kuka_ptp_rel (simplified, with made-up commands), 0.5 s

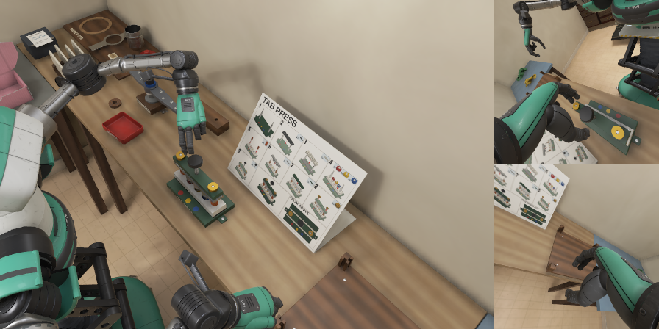R joints 118 94 -84 115 86 -80 22, 440 -412 258, 0 0 -100, 100 -1 0, 50, tips 15 14 124, 24 79 126, 7 79 126, -10 40 66, -21 39 59. L joints 108 42 -81 82 129 -90 -61, 486 112 254, 0 0 -100, 31 95 0, 64, tips 15 -7 125, 24 -87 125, 6 -87 126, -10 -40 66, -22 -39 60. Torso joints 246. Base. Camera 313 -658 1064, 27 58 -77, 91 -42 0

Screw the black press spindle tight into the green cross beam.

R: PTP_REL {A1 0.59, A2 0.05, A3 -0.33, A4 -0.30, A5 0.18, A6 -0.12, A7 -0.32}
R: GRIP(49.9)
L: PTP_REL {A1 2.28, A2 9.52, A3 2.29, A4 2.12, A5 2.36, A6 -7.85, A7 -2.53}
L: GRIP(79.4)
L: SET_thumb({thumb_x 0.0, thumb_y 2.2, thumb_z 0.0})
L: SET_index({index_x 0.0, index_y -2.3, index_z 0.0})
L: SET_middle({middle_x 0.0, middle_y -2.2, middle_z 0.0})
SET_torso({t1 -1.6})
